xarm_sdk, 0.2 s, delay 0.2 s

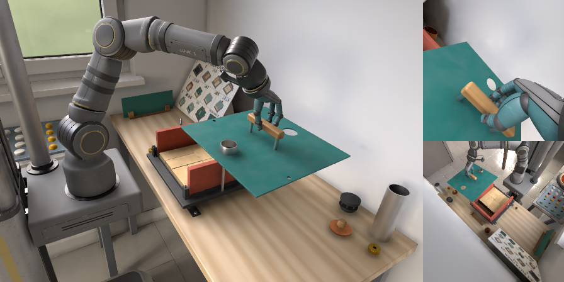R 480 -229 279, -1 -1 -100, 100 -1 -1, 16, tips 13 24 105, 20 52 106, 3 54 105. Base. Camera 7 -748 601, 45 75 -48, 87 -50 4
arm.set_servo_cartesian([480.4, -229.0, 278.7, -179.6, 0.4, 89.5])
arm.set_gripper_position(174)
arm.move_thumb(13.0, 24.0, 104.5)
arm.move_index(20.4, 52.1, 105.9)
arm.move_middle(2.8, 54.0, 105.1)
base.move(0.0, 0.0, 0.0)

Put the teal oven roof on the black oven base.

arm.set_servo_cartesian([480.1, -120.1, 278.9, -179.2, 0.0, 89.8])
arm.set_gripper_position(14)
arm.move_thumb(16.2, 49.2, 94.4)
arm.move_index(16.8, 33.1, 97.9)
arm.move_middle(3.3, 45.9, 101.6)
base.move(0.0, -0.1, 0.0)
